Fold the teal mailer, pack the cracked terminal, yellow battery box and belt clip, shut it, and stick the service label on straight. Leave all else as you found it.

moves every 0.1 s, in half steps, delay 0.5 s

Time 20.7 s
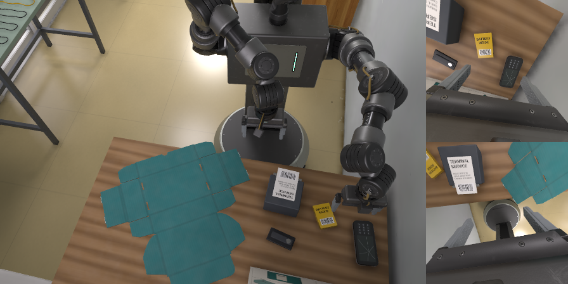C558 R529755413500600500401500510110e488660464 L596771353500600500600500490110e609701415

hold
B499500497
B495500489
B491500477
B486500466
R496498504 L494496503 B482501455
B478501446
L496498502 B475501438
R499500501 B472502432
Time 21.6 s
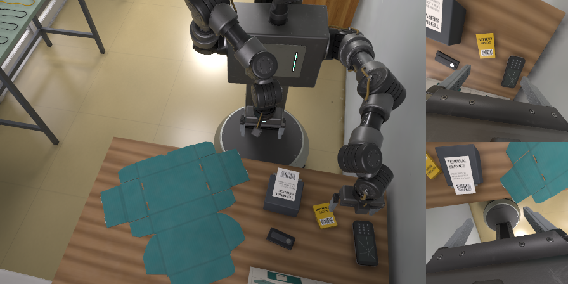C558 R527755414500600500401500512110e487660465 L593771353500600500599500488110e608701415

L499498501 B470502427
B468502425
L500500500 B467502422
R500498503 B467502421
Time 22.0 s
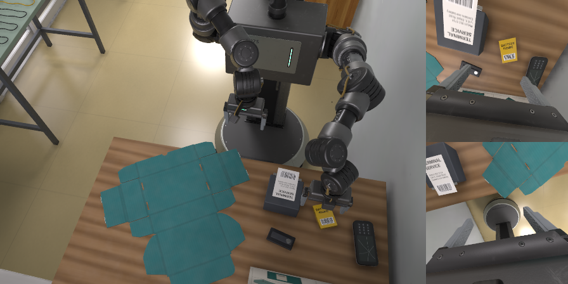C558 R512755427500600500403500526110e481660481 L569771357500600500597500474110e594701416

B468503421
B469502425
R500500500 B471502432
B474502437
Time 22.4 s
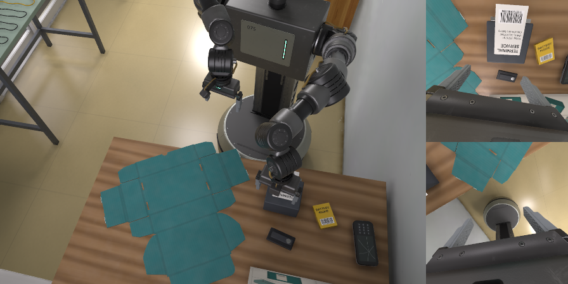C558 R492755454500600500413500549110e475660517 L529771372500600500587500451110e566701423

B478502445
R500500497 B480501454
R500500497 L501502499 B484501464
R503500497 B489501473
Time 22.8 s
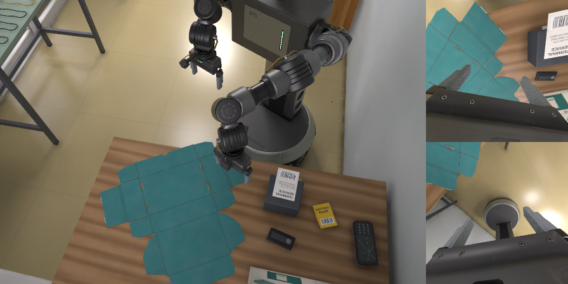C558 R480755479500600500425500566110e477660540 L500771391500600500575500434110e549701432

L504500496 B494501485
R500502494 B499501493
L501502496 B505500491
B512500481
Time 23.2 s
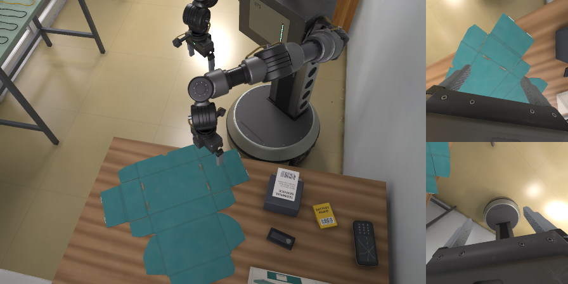C558 R476755499500600500436500577110e482660562 L481771409500600500564500423110e535701443

L496500502 B519500469
R494502503 B526499457
R494502503 L494502503 B532499446
L494502503 B538498439
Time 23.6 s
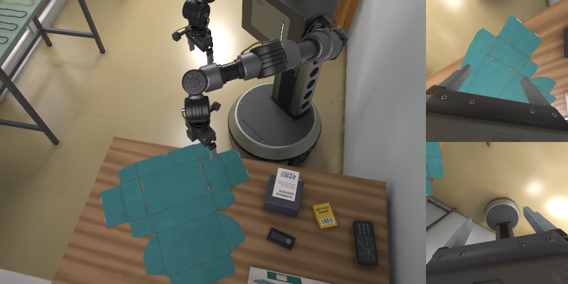C558 R475754504500600500439500580110e485660568 L477771414500600500561500421110e532701447

B542498433
B546497425
B547497422
R499500504 B549496420
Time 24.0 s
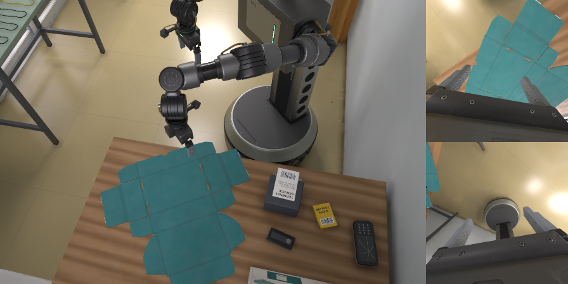C558 R462754508500600500448500585110e479660571 L455770419500600500552500415110e516701446

L500498503 B550496420
B549496421
B548496423
B545497429
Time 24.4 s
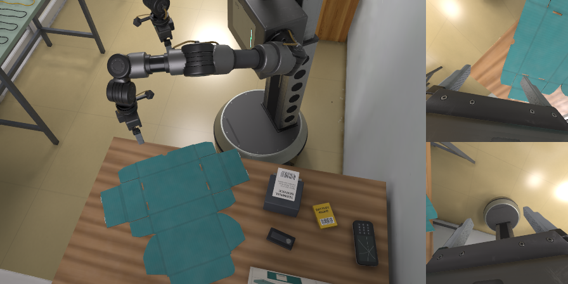C558 R436755522500600500466500594110e466660579 L411771436500600500534500406110e478701450

B542497434
B537497441
B531498451
R504498498 L504496498 B526498461
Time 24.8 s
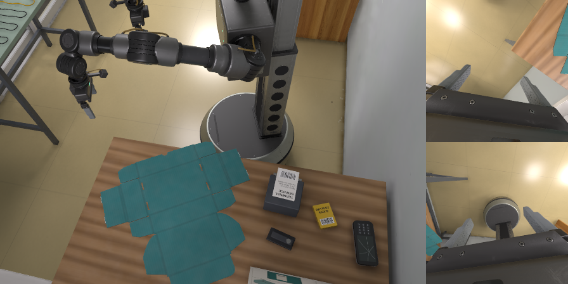C558 R411755544500600500489500599110e454660593 L366771467500600500511500401110e435701464

L503498494 B519499472
B512499483
R501498496 L503498494
B501499502
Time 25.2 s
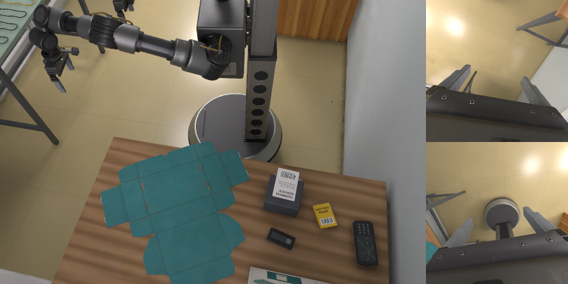C558 R395755566500600500509500600110e447660606 L336771499500600500491500400110e402701484

B501499509
B503499517
B504499524
R499500499 L500502497 B504499532
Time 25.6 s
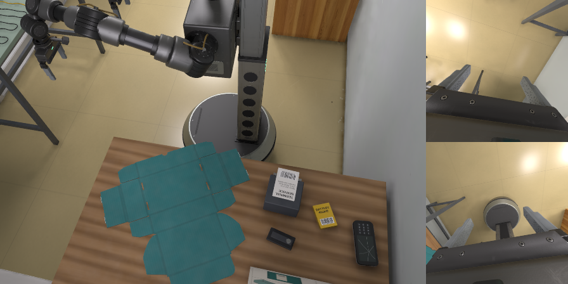C558 R389755576500600500516500599110e443660613 L325771512500600500484500401110e387701495

B505500538
R504498496 B507500544
B508500550
L499502499 B508500557
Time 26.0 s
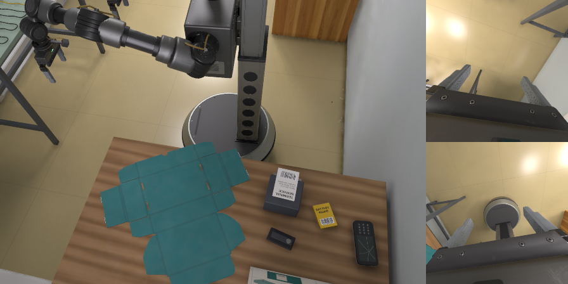C558 R388755572500600500513500599110e441660611 L326771506500600500487500401110e388701492

B509500561
B510500566
L501498499 B511500571
R499500499 B511500576
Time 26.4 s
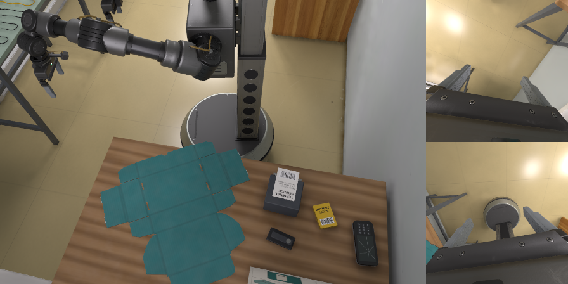C558 R384754558500600500501500600110e433660605 L330770486500600500499500400110e392701480

B512500580
B512500582
B512500584
B513501586
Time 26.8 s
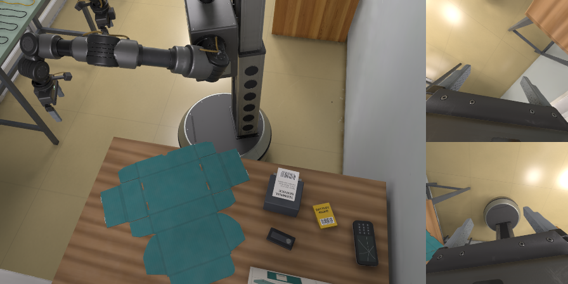C558 R380755537500600500483500599110e420660592 L341771456500600500517500402110e403701462

B513501589
L501500499 B513501589
B513501588
B513501588
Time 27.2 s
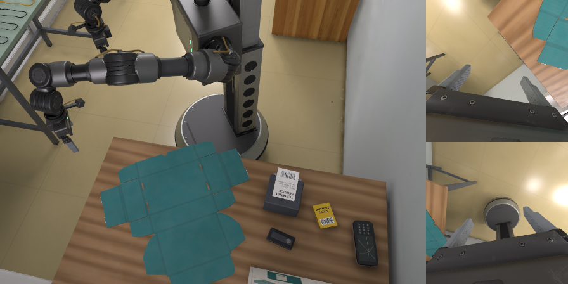C558 R382755506500600500458500591110e405661567 L365771417500600500542500409110e425701438

B513501588
B513501583
B513501581
B512500578
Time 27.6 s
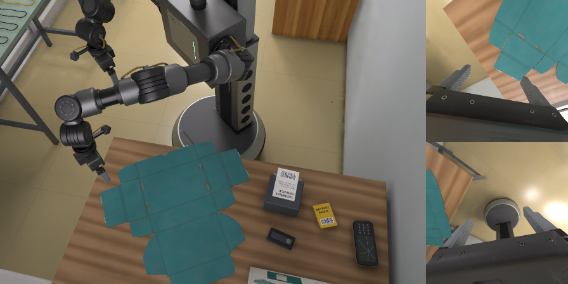C558 R390755481500600500439500579110e399661549 L393771391500600500561500421110e444701426

B511500576
B510500572
B510500566
L499500501 B509500560
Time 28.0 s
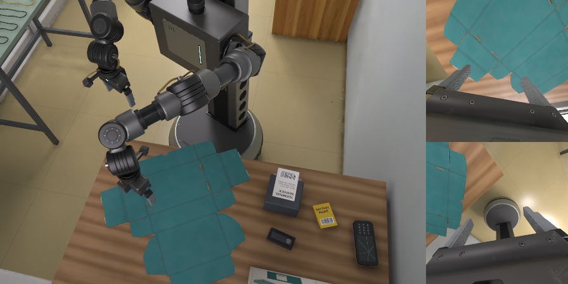C558 R405755455500600500421500561110e397661523 L431771369500600500579500439110e472701415

L496500502 B508500555
B508500550
B507500542
R499500501 B506500535
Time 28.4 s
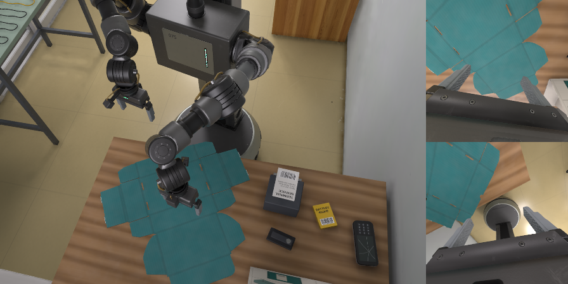C558 R423755437500600500410500543110e401661502 L467771358500600500590500457110e497701413

L497498500 B505500529
B503500522
B502500514
R497500503 L497500500 B501500506
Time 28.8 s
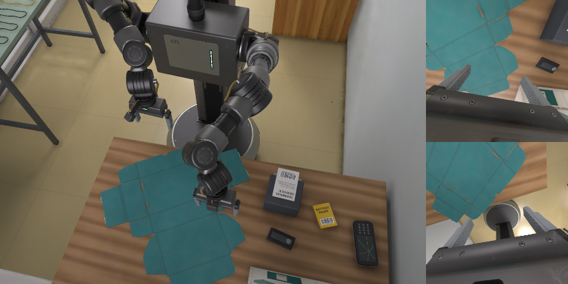C558 R438755427500600500404500528110e406661486 L493771356500600500596500472110e516701414

L496500502
R497500500
hold
hold
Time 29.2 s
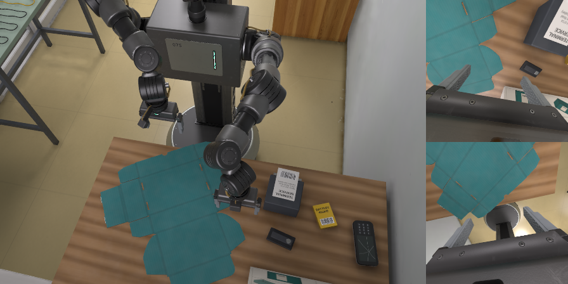C558 R446755422500600500402500520110e411660478 L507771356500600500598500480110e526701416

B500500500
R500496500 L500496500
R500486500e500486500 L500486500e500486500
R500472500e500472500 L499472501e500472500
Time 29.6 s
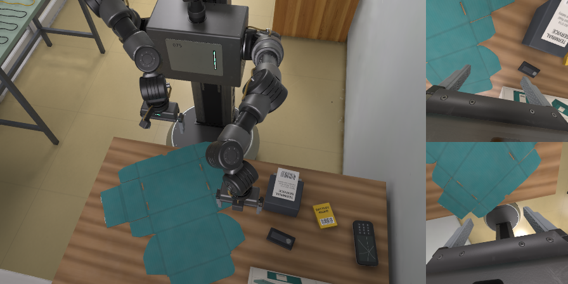C558 R447755422500600500402500520110e411660477 L508771356500600500598500480110e527701417

R500458500e500458500 L499458501e500458500
R499448501e500452503 L500448500e496452502
R499440501e500448506 L500440500e493448502
R500446500e500450503 L500444500e496450502
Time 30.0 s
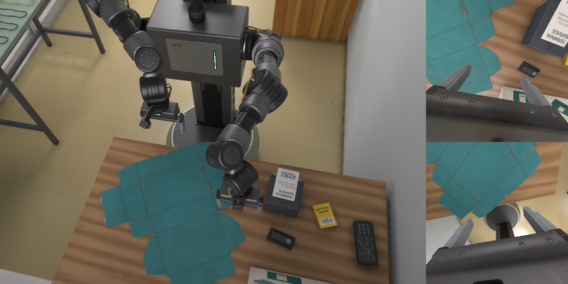C558 R447754422500600500402500520110e411660477 L508770356500600500598500481110e527701417

R500452500e500452500 L500450500e500452500
R500452500e500454500 L500452500e500454500
R500454500e500454500 L500456500e500456500
R500454500e500454500 L500456500e500456500
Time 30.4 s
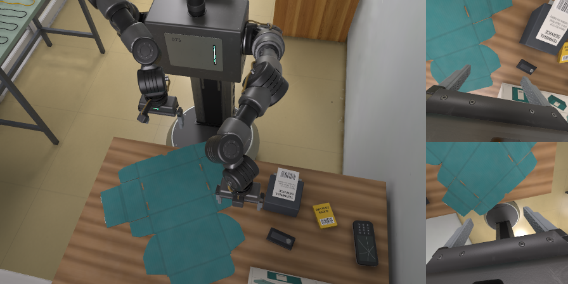C558 R447745422500600500402500520110e411653477 L508762356500600500598500480110e527694417

R500456500e500454497 L500456500e501454499
R500452500e500452500 L500450500e500450500
R501452501e500452500 L500452500e500452500
R501454501e500454500 L500452500e500454500
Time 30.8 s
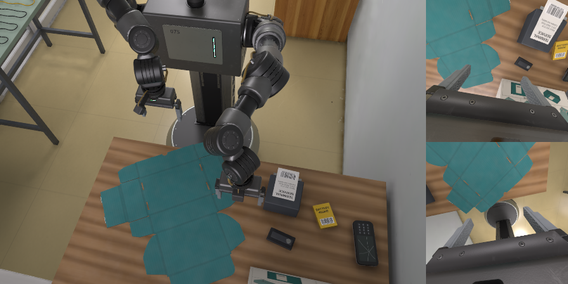C558 R447735422500600500402500520110e411644478 L508752356500600500598500480110e526684417

R500454500e500454500 L500454500e500454500
R500458500e500456497 L500458500e504456498
R499470501e500460494 L500470500e508462497
R499484501
